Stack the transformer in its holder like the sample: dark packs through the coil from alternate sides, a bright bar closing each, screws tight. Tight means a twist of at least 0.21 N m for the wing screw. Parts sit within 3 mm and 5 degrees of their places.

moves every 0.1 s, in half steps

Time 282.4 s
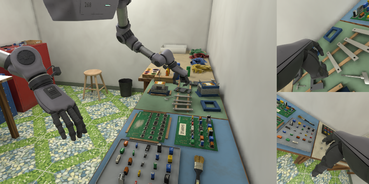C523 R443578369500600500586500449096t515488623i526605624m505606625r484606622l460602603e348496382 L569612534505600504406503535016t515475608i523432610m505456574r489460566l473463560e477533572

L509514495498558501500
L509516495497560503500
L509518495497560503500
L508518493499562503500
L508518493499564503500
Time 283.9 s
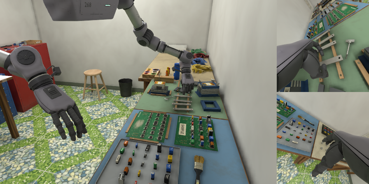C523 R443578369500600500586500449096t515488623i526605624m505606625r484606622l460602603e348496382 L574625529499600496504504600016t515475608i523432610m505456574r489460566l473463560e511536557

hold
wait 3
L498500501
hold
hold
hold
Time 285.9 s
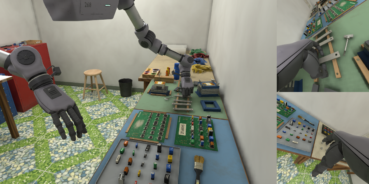C523 R443578369500600500586500449096t515488623i526605624m505606625r484606622l460602603e348496382 L574632529500600497504503600015t515475608i523432610m505456574r489460566l473463560e513538551

Lt500496500i499505500
Li499505499
Lt500498500i499505500
Lt500498500i499505500
Lt500497500i500501500
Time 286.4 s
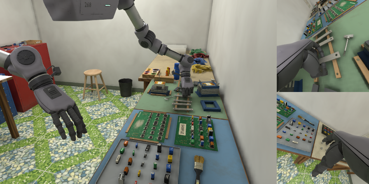C523 R443578369500600500586500449096t515488623i526605624m505606625r484606622l460602603e348496382 L574632529500600497504503600007t515471608i522440610m505456574r489460566l473463560e513538551

Lt501500499i500502498
Lt501496498i500504497m500500497r500500498l500500498
Lt501494497i499508496r500500497
Lt501493497m500500497l500500497
Lt501492498i499508497m500500497r500500497
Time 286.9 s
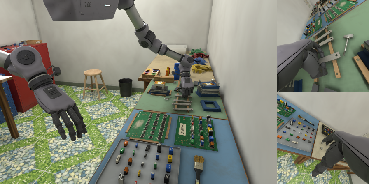C523 R443578369500600500586500449096t515488623i526605624m505606625r484606622l460602603e348496382 L574632529500600497504503600006t515470608i522442609m505456572r489460564l473463557e513538551

Lt501491497m500500497r500500497l500500498
Lm500500497l500500498
Lm500500497r500500497l500500498
L498492501
L499478503t502492497i499508496m500500497r500499497l500499498
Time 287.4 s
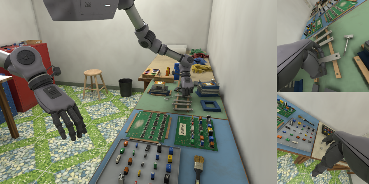C523 R443578368500600500586500449096t515488623i526605624m505606625r484606622l460602603e348496382 L574631529499600497504503600005t514469608i522442610m505456567r489460559l473463554e513538552

L494464513498500501500
L481452530496500501500m500500497r500499498l500499498
L467446550492500503500
L456444565489500504500
L450446574488498507500m500499499r500499499l500499499
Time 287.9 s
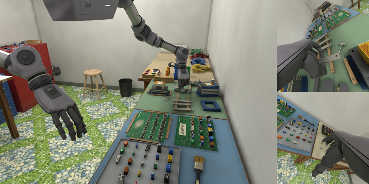C523 R443578369500600500586500449096t515488623i526605624m505606625r484606622l460602603e348496382 L567618539498600493503508600005t514469608i522442610m505456564r488459557l473461552e506527571

L447452577488498507500
L445466582487500505500
L445488584487500505500
L453518570489500504500
L472548544492500503500
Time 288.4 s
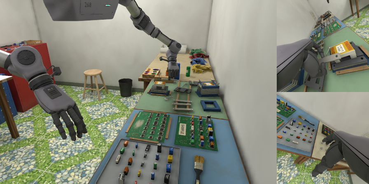C523 R443579369500600500586500449096t515488623i526605624m505606625r484606622l460602603e348496382 L554613560494598482502518598006t514470608i522442609m505455563r488458556l472460551e505514583

L484558514
L493544494
L497524492501500502500
hold
hold
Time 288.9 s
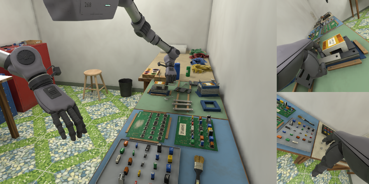C523 R443578369500600500586500449096t515488623i526605624m505606625r484606622l460602603e348496382 L551622561493598480502520598006t514470608i522442609m505455563r488458556l472460551e506524574

hold
L501502496503498501500
L502504493505496502500
L500508494
L501508496503498503500
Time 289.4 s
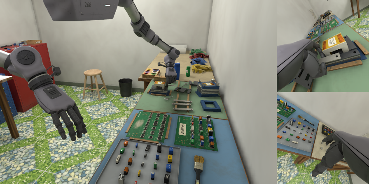C523 R443578369500600500586500449096t515488623i526605624m505606625r484606622l460602603e348496382 L551623560492598482500518598006t514470608i522442609m505455563r488458556l472460551e506524575

hold
hold
hold
hold
L500502500t502494498i499506497r500499500
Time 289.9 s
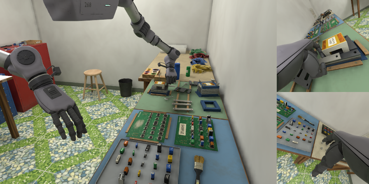C523 R443578369500600500586500449096t515488623i526605624m505606625r484606622l460602603e348496382 L551624560491598483499517599006t514470608i522442609m505455563r488458556l472460551e506524574

Lt501498499i500502499r500499500
Lt500501500i500499500r500501500
Lr500501500
Li500499500
Lt500501499i500498500
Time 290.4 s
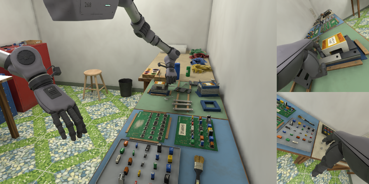C523 R443578369500600500586500449096t515488623i526605624m505606625r484606622l460602603e348496382 L551624560491598483499517599008t514471608i522441609m505455563r488458556l472460551e506524574

Lt500503500i500496500
Lt501505500i501491501m500501503r500501503l500501502
Lt501502501i501491501m500501507r500501505l500501504
Li501492501m500502507r500500506l500501505
L500498500m500500506r500501506l500501505
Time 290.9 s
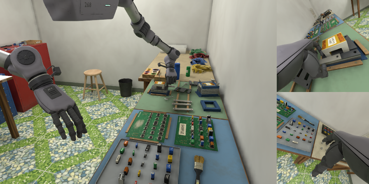C523 R443578369500600500586500449096t515488623i526605624m505606625r484606622l460602603e348496382 L551624560491598483499517599015t515475609i523432610m505457569r488459561l473462555e506524574

L500492500m500500505r500501505l500501504
L501486502i500502500
L501484502i500503500r500500502
L500488500i500503500l500500501
L499494498i500502500
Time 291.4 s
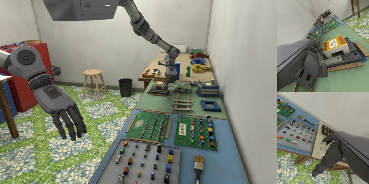C523 R443578369500600500586500449096t515488623i526605624m505606625r484606622l460602603e348496382 L551621560491598483499517599015t515474609i523432610m505457574r489460566l473462559e505522577

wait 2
Lm500500501
L502500499i500502500
L512500498503496503500t500496500i499505500
L523500494507492508500
L541502489511486513500t500496500i499505500
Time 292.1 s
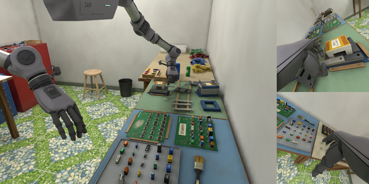C523 R443578369500600500586500449096t515488623i526605624m505606625r484606622l460602603e348496382 L554621559488598485496514599009t515472609i522437610m505457575r489460566l473462560e506522576

L553504487517482517500t500497500i499505500
L558504485520482518500i499505500
L558504483518482519500t500497500i499505500
L541512489514486514500t500497500i499505500
L520520497509492507500t500496500i499505500
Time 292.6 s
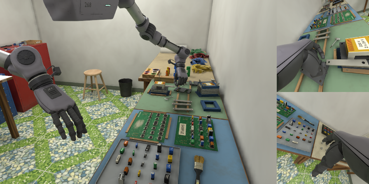C523 R443578368500600500586500449096t515488623i526605624m505606625r484606622l460602603e348496382 L567622556474596497479497598001t515467609i522445610m505457575r489460566l473462560e516528564

L496522501505496502500t500496500i499505500
L479516506t500496499
L467508510t500495499
L462502512500500500500t500496500
L461500510t500496500
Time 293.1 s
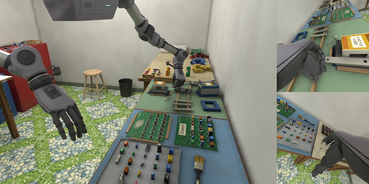C523 R443578369500600500586500449096t515488623i526605624m505606625r484606622l460602603e348496382 L562626558473596499477495597000t515461608i521449610m505457575r489460566l473462560e512529566

L462500507t501496500
L472500506t501499499i500503498m500500499
L481500505t501498499m500500497r500500497l500500498
Li500504498
L498500501t501498499m500500497r500500497l500500497
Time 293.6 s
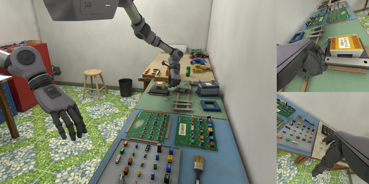C523 R443578369500600500586500449096t515488623i526605624m505606625r484606622l460602603e348496382 L555626560473596499477495597000t515460608i521450610m505457573r489460565l473462559e506526572

Lm500500497r500500497
Lm500500497r500499498l500499498
L500498500
L510490498l500499499
L518480496
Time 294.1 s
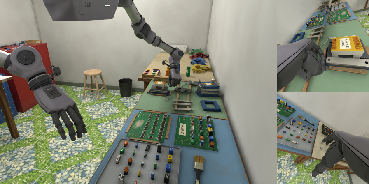C523 R443578369500600500586500449096t515488623i526605624m505606625r484606622l460602603e348496382 L556624559473596498477495597000t515460608i521450610m505457569r488459561l473461555e507526572

L516474496r500500499
L506478500
L500488500
Li500502498
hold
L500500500
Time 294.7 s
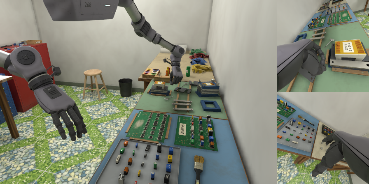C523 R443578369500600500586500449096t515488623i526605624m505606625r484606622l460602603e348496382 L558621559473596499477495597000t515460608i521450610m505457569r488459560l473461555e507523575

Lt500499499i500501499
Lt500502502i500498503
Lt499516513i502478516m500500501r500500501
Lt499537517i504457517m500500504r500501503l500501501
Lt500542513i504451510m500500505r500501505l500501503
Lt501535502i503469500m500500504r500501505l500501504
Lt501519498
